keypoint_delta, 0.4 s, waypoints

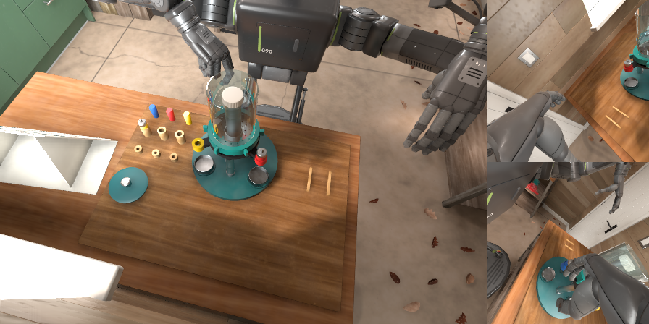R -71 532 533, -5 99 -11, 89 -1 -46, 42, tips 15 18 124, 24 76 126, 6 75 125, -10 41 66, -21 39 60. L 356 423 311, 0 100 0, 49 0 87, 96, tips 15 22 118, 21 -116 118, 4 -116 119, -12 -117 115, -28 -113 96. Base. Camera 755, 1 89 45, 100 -1 0

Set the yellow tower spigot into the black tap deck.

R376552464516501542485501492t500501500i500499500r500500500l500500500 L500500500500500500500500500t500500500m500500500r500501501l500500500 B500500500
